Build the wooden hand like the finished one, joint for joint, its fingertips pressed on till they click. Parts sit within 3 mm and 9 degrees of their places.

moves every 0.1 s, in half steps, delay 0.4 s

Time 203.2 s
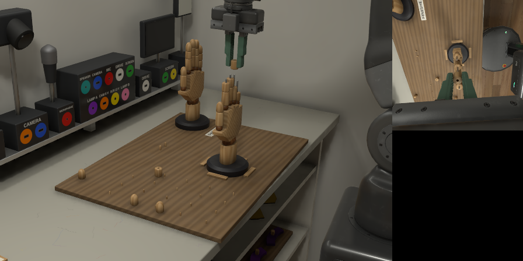C521 R526577546500600500588500453016e579477481

R502524499
R502514499
hold
hold
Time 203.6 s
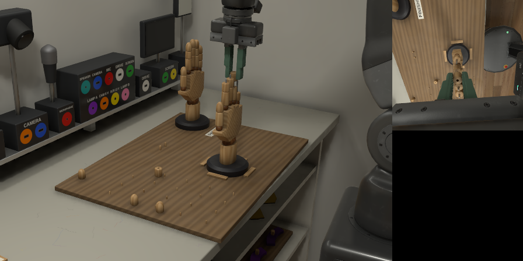C521 R526584546500600500588500453016e576478483

hold
R500498497500500500518
hold
hold
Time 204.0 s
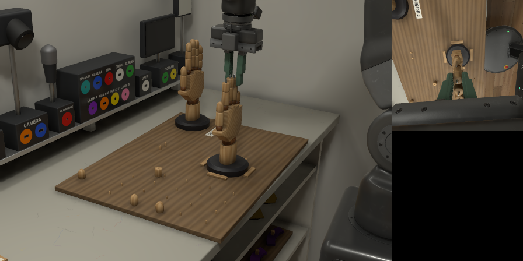C521 R526586546500600500588500453016e576479484

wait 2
R500500500
R500496500
R502482499
R500466497
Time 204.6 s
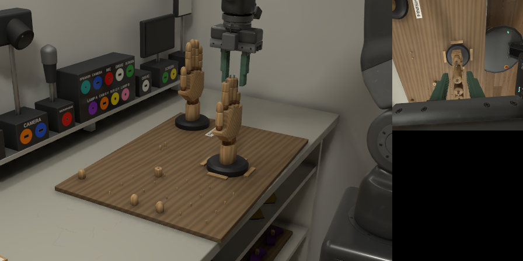C521 R526586546500600500588500453034e576479484

R495448496
R487438492500502500500
R470454487500508500500
R455480481500514500500
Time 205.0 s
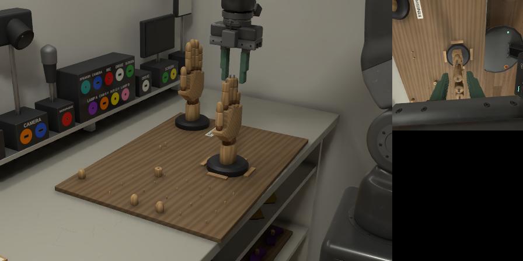C521 R526582546500600500588500453034e577478483

R446512478500524500500
R443534478500532500500
R444546480500534500500
R448552482498534501500
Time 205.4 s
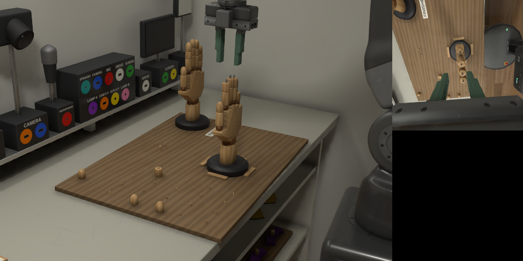C521 R520573543500600500586500448034e577478481

R453554481498536501500
R454556482500536500500
R455556481501534502500
R457558483501534502500
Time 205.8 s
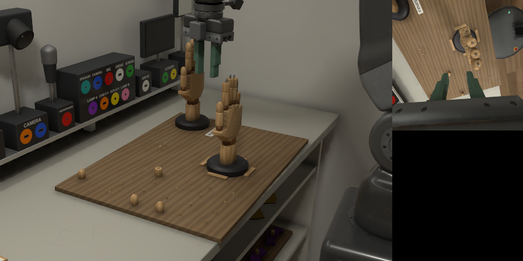C521 R507582539500600500570500428034e568481484

R459558483500534500500
R461560485498534501500
R463562485500534503500
R466564485501536502500
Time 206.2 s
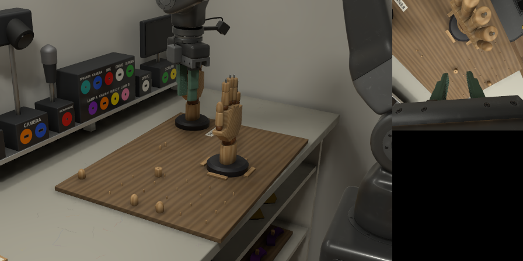C521 R497595535500600500547500412034e556485486

R472566486500536500500
R476570488500532500500
R481570492501522502500
R486568495501512502500
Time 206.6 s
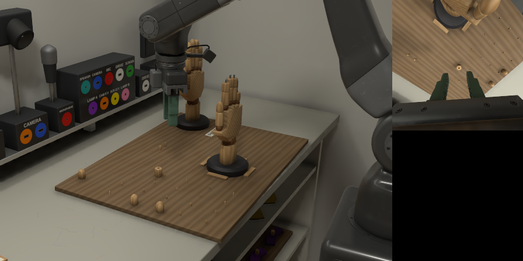C521 R488610532500600500522500402034e545492489

R493554498
R499536498
R502516499
hold
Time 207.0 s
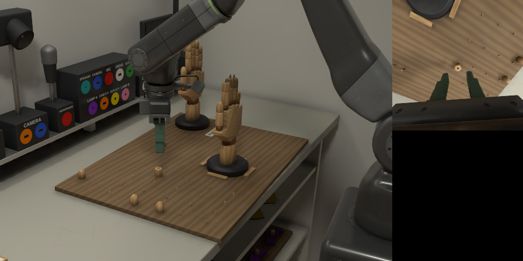C521 R483626530500600500504500400034e534500491

hold
hold
hold
R503516500
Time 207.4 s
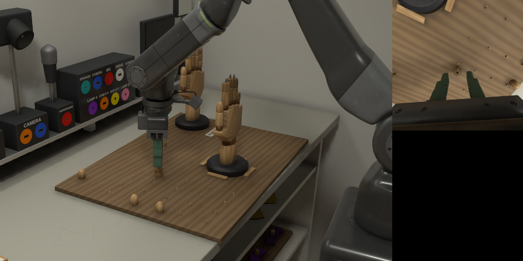C521 R483631530500600500504500400034e532502492

R504532499
R502534499
R502526499
R502514499
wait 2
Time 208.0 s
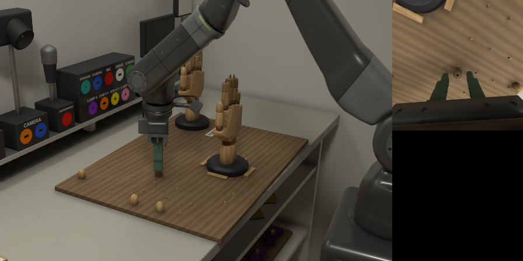C521 R483635530500600500504500400034e529505494

R502498499500500500466
hold
hold
hold
R503496500
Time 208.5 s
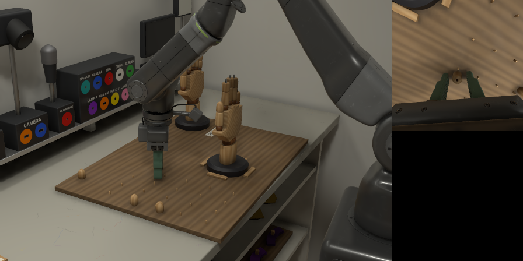C521 R483638530500600500504500400034e528506494

R503480500
R503460500
R507434502
R514414505
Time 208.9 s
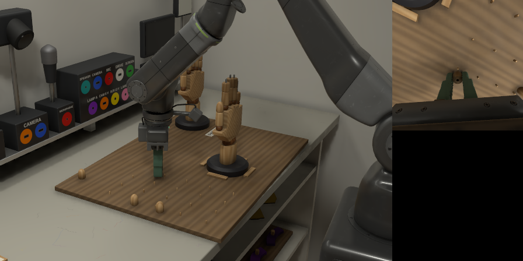C521 R483638530500600500504500400017e528506494

R520410507500488500500
R526414508500476500500
R531420511500468500500
R537424515499464498500
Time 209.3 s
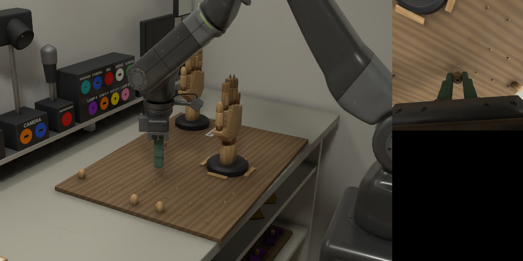C521 R484627531500600500504500400017e536499492

R542428519499464498500
R545430519500464500500
R550432520500464500500
R553434523502462499500
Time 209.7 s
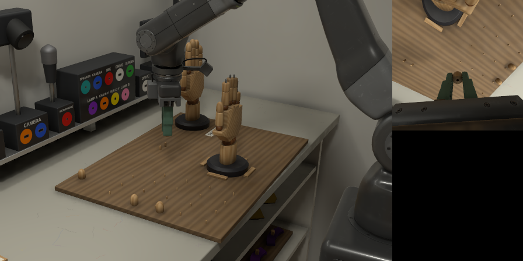C521 R490608533500600500523500403017e548490489

R554438524502462499500
R557440525500464500500
R561442524500464500500
R562446526500464500500
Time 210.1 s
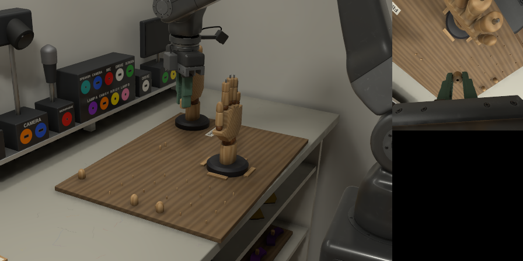C521 R500593538500600500550500413017e561484486

R563450527502462499500
R563456527502464499500
R558476524499472498500
R550498520499480498500
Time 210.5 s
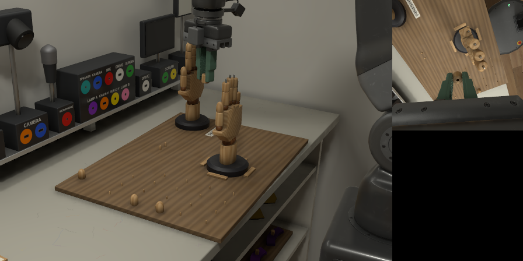C521 R513580544499600500572500431017e572479484

R530518513502488499500
R512526503
R502520499500500500500
hold
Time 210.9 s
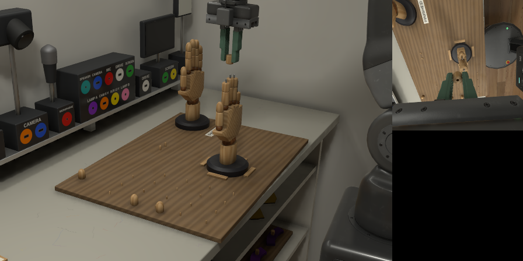C521 R526573550500600499587500450017e579478483

hold
hold
R502514499
R502528499
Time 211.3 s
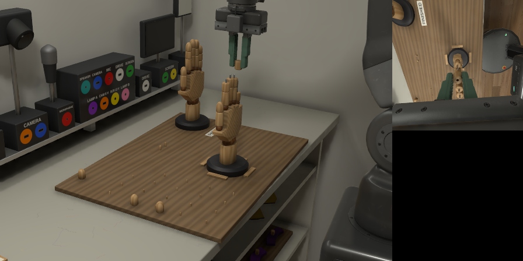C521 R529577551500600500588500453017e578478484

R500530497
R500526497
R502530499
R502534499
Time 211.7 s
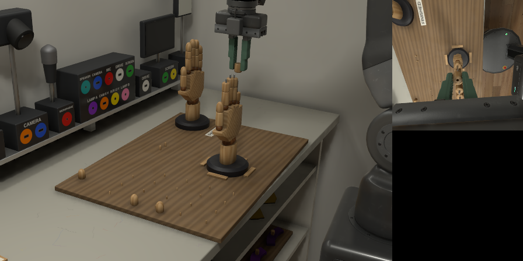C521 R529580551500600500588500453017e577478485

R499530498
R500524497
R502514499
hold
